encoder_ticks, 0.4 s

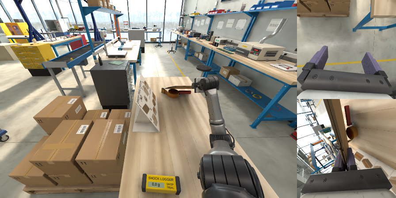R joints -27 43 92 108 -149 89 101, 85 -831 261, 28 -77 -58, -19 55 -82, 9. L joints 102 55 -93 118 -72 69 -20, 461 174 250, 6 -42 -91, -99 -14 0, 94. Torso joints 280. Base. Head -72 36. Camera 187 -83 645, 25 -77 -59, -95 -31 0
1741,2541,3097,3276,357,3065,3198,9,3212,2672,985,3390,1224,2831,1816,94,280,0,0,2048,1230,2457

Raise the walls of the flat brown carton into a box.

1745,2560,3068,3273,356,3087,3215,1,3212,2672,985,3391,1224,2831,1817,94,279,-2,-1,2037,1230,2458
